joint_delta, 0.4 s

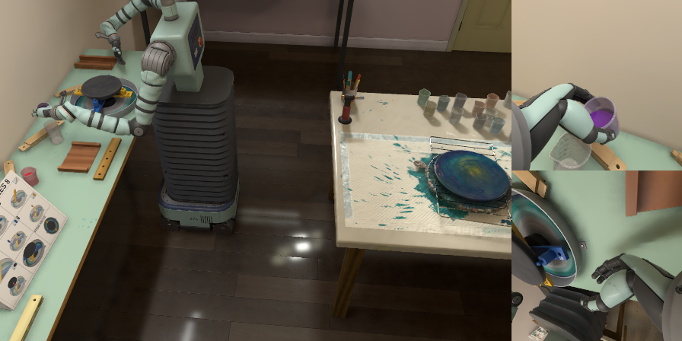R joints 63 63 -86 71 -66 100 -154, 402 -246 108, -57 82 4, -4 1 -100, 37, tips 12 14 105, 18 64 105, 3 64 105. L joints 18 16 16 100 61 -61 56, 577 282 158, 48 -75 -46, -86 -51 -5, 47, tips 13 -9 104, 16 -69 105, 3 -69 105. Torso joints 282. Base. Camera -501 1793 1376, 6 -70 -71, -100 -9 0

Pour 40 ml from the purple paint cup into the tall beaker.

R500500500500500500500501t500500500i500500500m500500500 L486493507470574566423485t502478496i500513498m500508498 B500500500
